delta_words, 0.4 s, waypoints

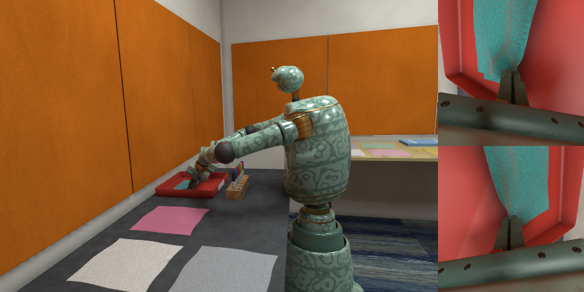R -128 464 1625, -49 86 12, -84 -50 20, 2. L -172 464 1444, -48 86 14, 83 50 -22, 2. Base. Camera 493, -1 17 99, 100 5 0

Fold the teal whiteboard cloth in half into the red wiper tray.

R right 18 near 4 tipaway 0 close 1 L right 18 up 1 near 4 tipaway 0 close 2 B500500500
